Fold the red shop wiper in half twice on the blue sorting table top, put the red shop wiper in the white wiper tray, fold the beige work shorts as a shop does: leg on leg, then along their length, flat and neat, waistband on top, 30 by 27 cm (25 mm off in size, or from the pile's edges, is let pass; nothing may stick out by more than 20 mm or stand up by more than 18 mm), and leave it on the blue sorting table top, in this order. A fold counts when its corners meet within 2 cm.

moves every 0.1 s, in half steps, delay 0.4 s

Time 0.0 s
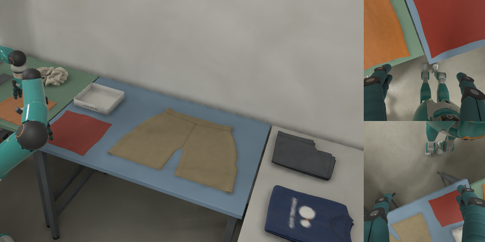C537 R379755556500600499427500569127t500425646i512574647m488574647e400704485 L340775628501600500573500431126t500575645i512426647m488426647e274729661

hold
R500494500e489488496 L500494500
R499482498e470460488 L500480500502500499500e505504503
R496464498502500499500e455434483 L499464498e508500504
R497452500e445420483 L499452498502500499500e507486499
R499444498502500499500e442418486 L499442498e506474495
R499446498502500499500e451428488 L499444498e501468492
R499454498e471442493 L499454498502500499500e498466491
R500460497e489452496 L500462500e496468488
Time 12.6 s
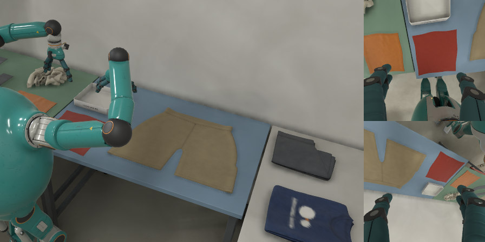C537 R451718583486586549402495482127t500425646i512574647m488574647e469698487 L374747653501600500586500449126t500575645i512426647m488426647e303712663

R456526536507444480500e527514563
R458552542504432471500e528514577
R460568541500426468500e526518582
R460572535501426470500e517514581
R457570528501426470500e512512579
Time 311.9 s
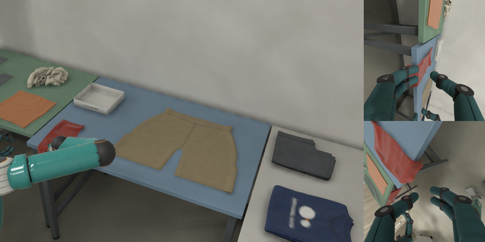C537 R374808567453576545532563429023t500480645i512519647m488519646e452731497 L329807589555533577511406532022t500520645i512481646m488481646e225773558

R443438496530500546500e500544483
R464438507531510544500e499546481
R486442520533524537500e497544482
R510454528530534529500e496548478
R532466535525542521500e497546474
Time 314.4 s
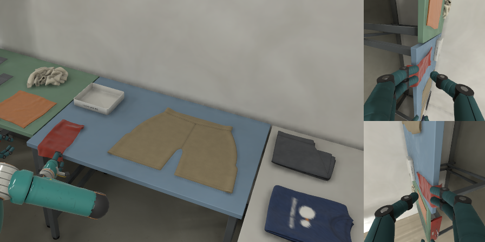C537 R391807567506533594488594468023t500480645i512519647m488519646e449769474 L329807589555533577512406532022t500520645i512481646m488481646e225773558

R477518507499502498500t500478500i500522500m500522500 L525522486t500522500i500478500m500478500
R469524509 L533528486501498502500
R466528513500502500500 L540532487501496502500
R468530516500504500500 L543532490
R469530520499504498500 L540532498500498500500
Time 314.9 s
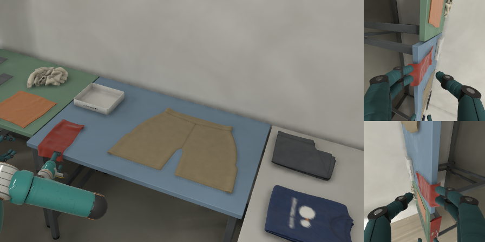C537 R387811568507533594489594467065t500458646i512540647m488540647e446774476 L334811586555533577512406532065t500542646i512460647m488460647e229777557

R472528521499504498500 L536530506500496500500m500499500
R474526522 L534530511
R477526524500502500500 L530528517501498502500
R483524530 L528526524
R492522535 L528522530
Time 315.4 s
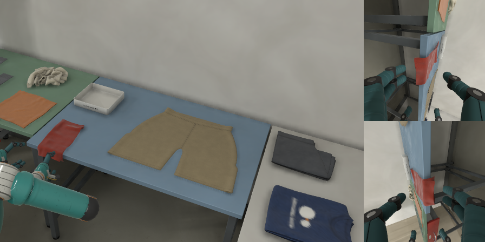C537 R379818572510534594488594468075t500454645i512545647m488545646e436784482 L344819586552533579511406532074t500546646i512455646m488455647e241787555

R499520539 L527520533
R503516535 L524516530
R504510528 L519512523
R505506519 L513508517
R502504510
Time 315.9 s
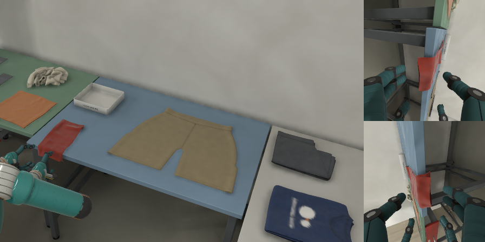C537 R375825581512533594488594468075t500454645i512545647m488545646e430787488 L352826593551533579512406532075t500546646i512455646m488455647e250789556

hold
hold
L500500500
hold
R504500505e501494508 L502500506
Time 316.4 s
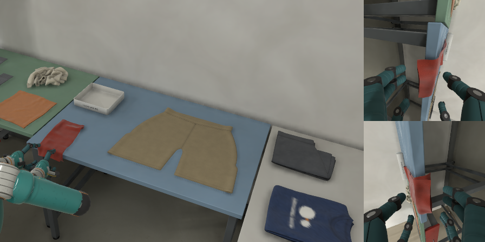C537 R376826585511533594488594468075t500454645i512545647m488545646e429787490 L354828597551533579512406532075t500546646i512455646m488455647e253789557

R506500511 L503500509
R506500517 L506502515
R507500519 L506502517
R508500521499500498500 L508500521
R509500524 L508500522
R510500526 L509500524
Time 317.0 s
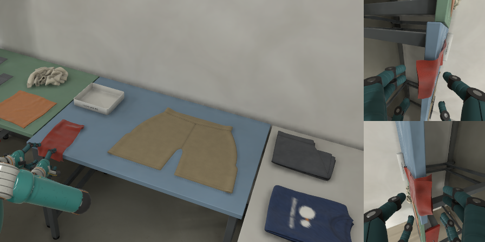C537 R377826588511533594488594468075t500454645i512545647m488545646e429786492 L355828599551533579512406532075t500546646i512455646m488455647e253788557

R510500526 L509502524
R508502522 L508502522
R508500521 L508500521
R507500519 L506500517
R506500515 L505502513
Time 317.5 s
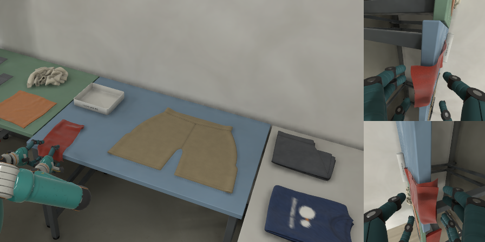C537 R379826594512533593489594468075t500454645i512545647m488545646e428785495 L357828605551533579512406532075t500546646i512455646m488455647e256787559

R503500509 L504500511
R503498507 L503498507
R501498504 L501498504
R500496500 L500496500
R498490494 L499488496
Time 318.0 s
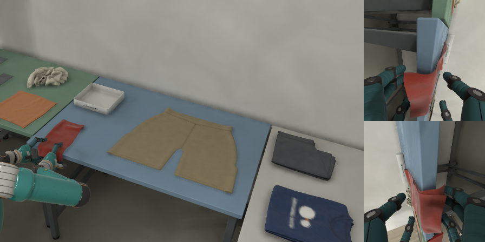C537 R381827599512534593489594468075t500454645i512545647m488545646e427784497 L359828609551533579512406532075t500546646i512455646m488455647e258786560

R496484489 L497482493
R494484485 L495484487
R494486483 L494486485500498500500e493494505
R496488484 L494488483
R497486486 L494486483500500500500
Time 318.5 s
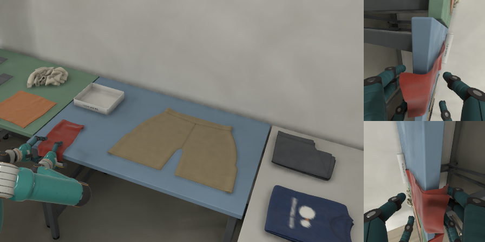C537 R381824598512534593489594468075t500454645i512545647m488545646e428783497 L359826609551533579512406532075t500546646i512455646m488455647e257785561

R497484491 L494486485
R495484493 L496482489
R496484495 L497480493
R499484496 L499480496
R499484498 L499482498
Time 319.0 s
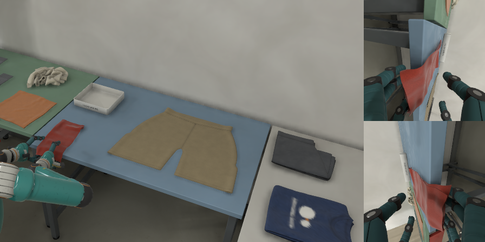C537 R379820594512534593489594468075t500454645i512545647m488545646e430782496 L357822604551534579511406532075t500546646i512455646m488455647e255784562

R500488500 L500484500
R501490502 L501486502
R501492502 L501490502
R501494502 L501492502
R500496500 L501494502
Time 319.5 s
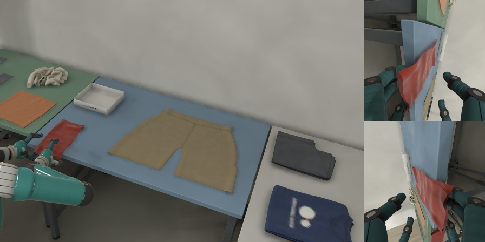C537 R379816593512534593489594468075t500454645i512545647m488545646e431781496 L357817603551533579511406532075t500546646i512455646m488455647e254783563

R500498500
hold
hold
R500502500t500505500i500495500m500495500 Lt500495500i500505500m500505500
R501504502 L501502497
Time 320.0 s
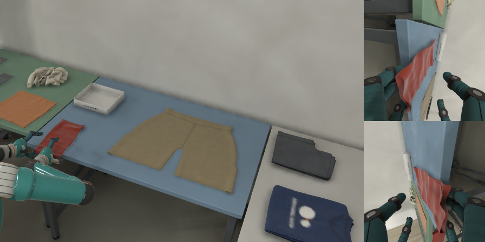C537 R379815593512534593489594468075t500454645i512545647m488545646e432780496 L357815604551533580511406532075t500546646i512455646m488455647e254782563

Rt500505500m500495500 Lt500495500i500505500m500505500
R500504500t500505500i500495500m500495500 L500504500t500495500i500505500m500505500
R500504500t500505500i500495500m500495500 L500504500t500495500i500505500m500505500
R499504503t500505500i500495500m500495500 L500504500t500495500i500505500m500505500
R499504503t500505500i500495500m500495500 L500504500t500495500i500505500m500505500
Rt500505500i500495500m500495500 L500504500t500495500i500505500m500505500
R500504500t500505500i500495500m500495500 Lt500495500i500505500m500505500
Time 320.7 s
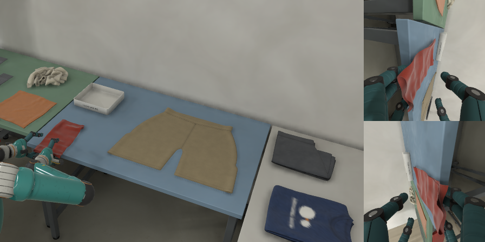C537 R379816594512534593489594468063t500460645i512539647m488539647e431781496 L357816603551533580511406532063t500540646i512461646m488461647e254782563

Rt500505500i500494500m500495500 L500504500t500495500i500505500m500505500
R500504500t500505500i500494500m500495500 Lt500495500i500505500m500505500
R500504500t500505500i500494500m500495500 L501504497t500495500i500505500m500505500
R500506500t500505500i500494500m500495500 L501504497t500495500i500505500m500505500
R500506500t500505500i500494500m500495500 L499506498t500495500i500505500m500505500
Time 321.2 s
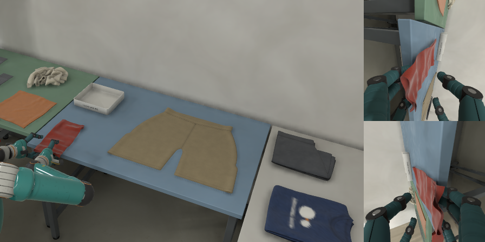C537 R379817594512534593489594468049t500467646i512532647m488532647e431781496 L357816603551533580511406532049t500533646i512468647m488467647e254783563

R499506498t500505500i500494500m500495500 L499506498t500495500i500505500m500505500
R499506498t500505500i500494500m500495500 L499506498t500495500i500505500m500505500
R499506498t500505500i500494500m500495500 L499506498t500495500i500505500m500505500
R499506498t500505500i500494500m500495500 L499506496t500495500i500505500m500505500
R499506496t500505500i500494500m500495500 L499506496t500495500i500505500m500505500
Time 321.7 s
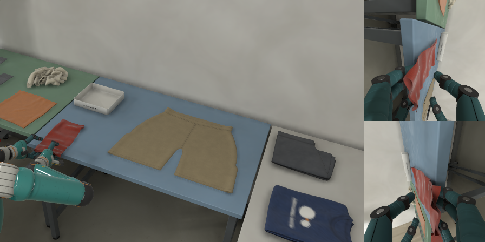C537 R379818594512534593489594468034t500474646i512524647m488525647e431782496 L357818603551533580511406532035t500526646i512474647m488474647e255783562

R499506496t500505500i500494500m500495500 L499506498t500495500i500505500m500505500
R499506498t500505500i500494500m500495500 L499506498t500495500i500505500m500505500
R499506498t500505500i500494500m500495500 L499506498t500495500i500505500m500505500
R499506498t500505500i500494499m500495500 L499506498t500495500i500505500m500505500
R499506498t500505500i500494499m500495500 L499506498t500495500i500505500m500505500
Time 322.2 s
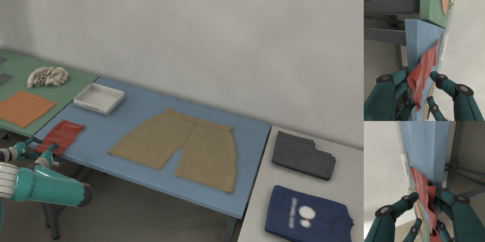C537 R379820593512534593489594468019t500481645i512516647m488519647e430783495 L357820602551533580511406532020t500519646i512481647m488481647e254784562

R499504498t500505500i500494500m500495500 L499506498t500495500i500505500m500505500
R500504500t500505500i500495500m500495500 Lt500495500i500505500m500505500
R500502500t500505500i500495500m500495500 L500502500t500495500i500505500m500505500
Rt500506500i500494500m500494500 Lt500495500i500505500m500506500
Rt500507499i500494499m500494499 Lt500494500i500506500m500506500
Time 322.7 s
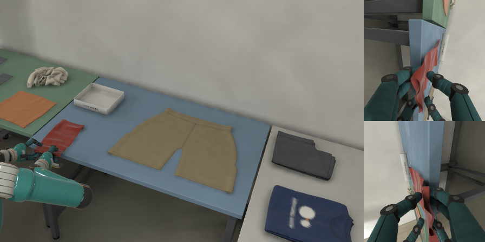C537 R379821593512534593489594468004t500489646i512507646m488512647e430783495 L357821602551533580511406532006t500511646i512488647m488488647e254785561

Rt500502498m500493499 Lt500495499i500507499m500507499
Rt500502498i500495498m500492499 Lt500498499i500508499m500509499
Rt500509496i500491496m500494497 Lt500491496i500507497m500508497
Rt500515494i500488495m500492496 Lt500485493i500510495m500512494
Rt500519492i500486493m500490494 Lt500480490i500513493m500514492
